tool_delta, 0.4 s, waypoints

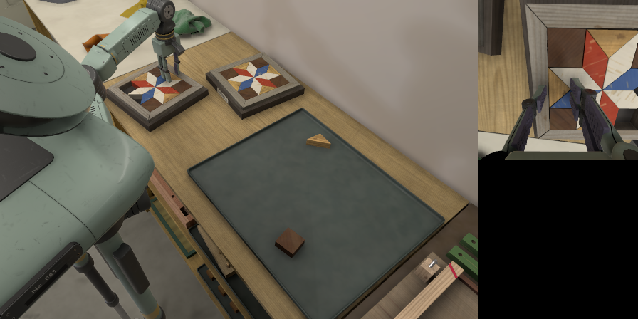R -255 818 1127, 0 100 0, -69 0 -73, 40. Base. Camera 882, 0 76 65, 100 1 0

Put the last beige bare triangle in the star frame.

R633469478501500487511 B500500500
